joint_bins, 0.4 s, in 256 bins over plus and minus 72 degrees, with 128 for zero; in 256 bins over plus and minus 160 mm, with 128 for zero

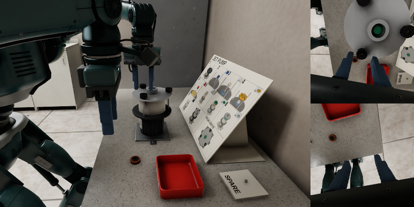R joints 114 63 -99 116 -75 96 -128, 392 -267 217, 0 1 -100, 1 -100 -1, 50. L joints 114 8 -105 81 115 -83 148, 462 -20 210, 0 0 -100, 98 -19 0, 37. Torso joints 331. Base. Camera 462 -614 404, 6 92 -40, 100 -6 0

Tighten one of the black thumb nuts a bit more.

128 128 128 128 128 128 128 116 128 128 128 128 128 128 131 87 128 128 128 128
